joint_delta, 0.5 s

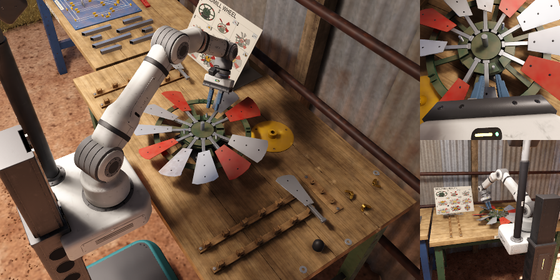R joints -21 53 74 -6 84 -10, 575 175 104, -45 -29 -85, -55 84 0, 24. Torso joints 564. Base. Camera -102 -830 1202, 38 57 -73, 84 -53 2

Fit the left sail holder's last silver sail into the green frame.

R403459499519332362500 B500500500
